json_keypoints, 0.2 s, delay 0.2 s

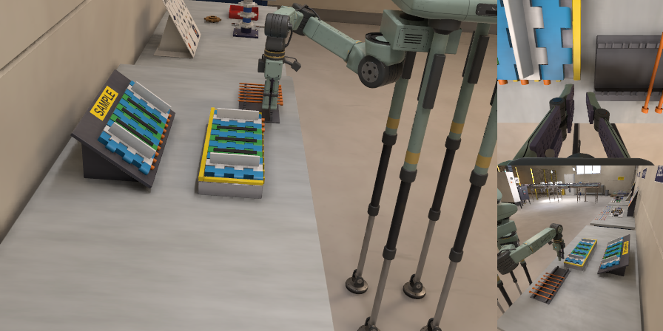R 587 103 87, 0 1 -100, -2 -100 -1, 18. Base. Camera 716 1834 769, -4 -88 -47, -100 1 7
{"arm": {"points": [586.3, 102.8, 206.6, 587.1, 122.5, 86.7, 586.3, 84.5, 86.5]}, "base": [0.0, 0.0, 0.000]}

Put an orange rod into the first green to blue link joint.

{"arm": {"points": [597.9, -2.6, 203.8, 598.3, 16.4, 83.8, 597.5, -21.6, 83.8]}, "base": [0.0, 0.2, 0.000]}
